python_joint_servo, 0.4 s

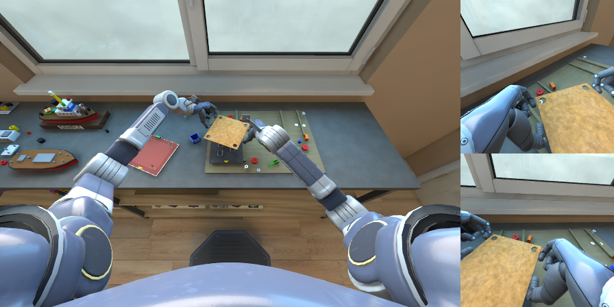R joints 42 35 -77 99 10 -64 80, 553 -68 78, 22 48 -85, 91 -41 1, 20, tips 17 22 106, 17 71 108, 6 44 74, -10 40 66, -22 39 60. L joints 29 57 -64 57 81 -54 -1, 630 76 78, -19 -49 -85, -93 36 0, 20, tips 17 -22 106, 17 -72 108, 6 -43 74, -10 -40 66, -21 -39 60. Torso joints 563. Base. Head 0 57. Camera 104 1 630, 54 0 -84, 0 -100 0
right.servo_j([0.725, 0.611, -1.341, 1.724, 0.166, -1.119, 1.400])
right.gripper.move(0.020)
right.move_thumb(0.017, 0.022, 0.106)
right.move_index(0.017, 0.071, 0.108)
right.move_middle(0.006, 0.044, 0.074)
right.move_ring(-0.010, 0.040, 0.066)
right.move_little(-0.022, 0.039, 0.060)
left.servo_j([0.508, 0.997, -1.126, 0.996, 1.417, -0.936, -0.019])
left.gripper.move(0.020)
left.move_thumb(0.017, -0.022, 0.106)
left.move_index(0.017, -0.072, 0.108)
left.move_middle(0.006, -0.043, 0.074)
left.move_ring(-0.010, -0.040, 0.066)
left.move_little(-0.021, -0.039, 0.060)
torso.move(0.563)
base.move(0.000, 0.000, 0.000)
head.move(0.000, 1.000)

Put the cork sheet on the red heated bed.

right.servo_j([0.710, 0.613, -1.337, 1.720, 0.159, -1.124, 1.413])
right.move_thumb(0.021, 0.023, 0.107)
right.move_little(-0.021, 0.039, 0.060)
left.servo_j([0.507, 0.994, -1.131, 1.006, 1.412, -0.934, -0.007])
left.gripper.move(0.022)
left.move_thumb(0.022, -0.021, 0.108)
left.move_index(0.016, -0.071, 0.108)
left.move_middle(0.006, -0.043, 0.075)
left.move_ring(-0.010, -0.041, 0.067)
left.move_little(-0.021, -0.038, 0.059)
base.move(0.000, 0.005, 0.000)
